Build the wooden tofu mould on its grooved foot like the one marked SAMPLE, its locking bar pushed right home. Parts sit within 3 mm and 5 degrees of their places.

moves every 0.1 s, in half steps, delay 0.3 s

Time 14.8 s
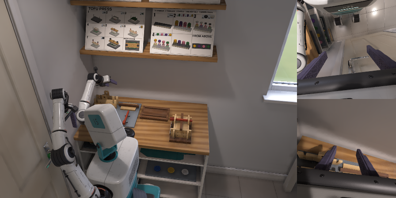C535 R420764671530570565595475483064e393750561 L387735496500600500476500403128e404704432

R478512505493500516500
hold
R500500500
hold
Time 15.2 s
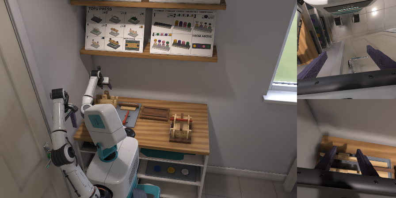C535 R410772673511582556599499483064e397745566 L387735496500600500476500403128e404704432

hold
hold
hold
R502500500
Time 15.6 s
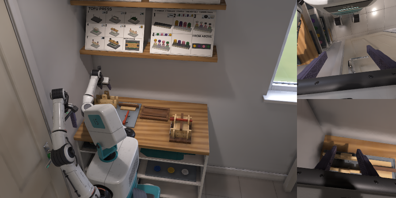C535 R409772673510582557599500483064e397745566 L387735496500600500476500403128e404704432

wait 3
R502518500
R502534498
R500544498
R500544500
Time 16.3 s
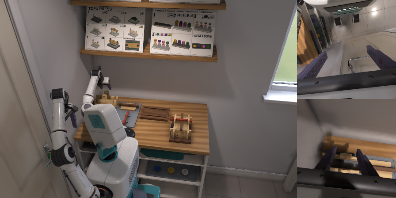C535 R410772673510582557599500483064e397745566 L387735496500600500476500403128e404704432

R502540500
R500532500
R500518500
R500506500
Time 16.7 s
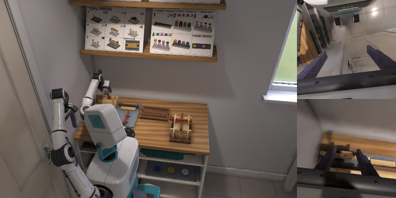C535 R410782673510582557599500483064e394751564 L387735496500600500476500403128e404704432

hold
R500500500500500500460
R500500500500500500460
R500500500500500500460
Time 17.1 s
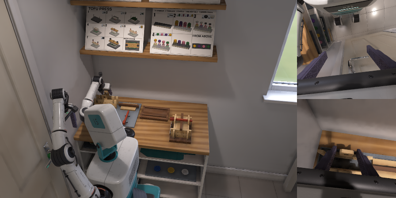C535 R410785673510582557599500483064e394752564 L387735496500600500476500403128e404704432

R500498500500500500460
R500498500500500500490
R500500500500500500490
R500500500500500500490
hold
